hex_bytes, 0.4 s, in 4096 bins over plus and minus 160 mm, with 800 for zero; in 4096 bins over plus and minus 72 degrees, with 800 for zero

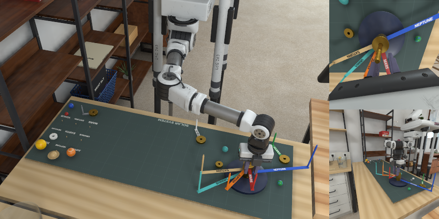R 317 989 779, 0 100 0, 100 0 -7, 24. Base. Camera 1086, 0 66 75, 100 0 0

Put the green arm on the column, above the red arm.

81A8254F98017FE7F87F9800800800
